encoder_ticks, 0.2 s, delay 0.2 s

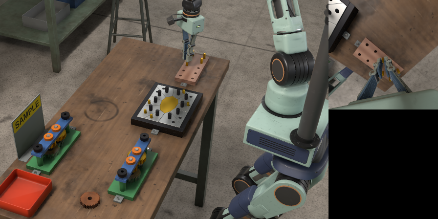R joints 41 30 25 106 -17 47 -73, 475 -172 63, 1 0 -100, 91 -42 1, 9. Torso joints 347. Base. Camera -248 1374 1126, 37 -70 -62, -87 -49 3
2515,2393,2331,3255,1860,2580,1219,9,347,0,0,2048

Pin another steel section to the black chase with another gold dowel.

2513,2303,2359,3309,1900,2610,1230,0,347,0,0,2048
